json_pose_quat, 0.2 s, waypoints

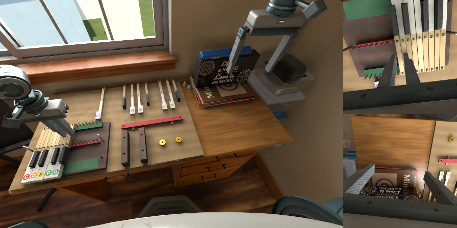R 527 -309 281, 0 0 -100, 0 100 0, 128. L 450 386 73, 0 1 -100, -10 100 1, 19. Base. Camera 129 -6 575, 61 -5 -79, -8 -100 0
{"right": {"position": [0.527, -0.309, 0.281], "rotation": [0.001, 0.000, -1.000, 0.000], "gripper": 0.128}, "left": {"position": [0.450, 0.386, 0.073], "rotation": [0.000, 0.049, -0.999, -0.004], "gripper": 0.019}, "base": [0.000, 0.000, 0.000]}

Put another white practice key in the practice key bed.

{"right": {"rotation": [0.001, 0.000, -1.000, -0.001]}, "left": {"position": [0.469, 0.371, 0.092], "rotation": [-0.001, 0.049, -0.999, -0.003]}}
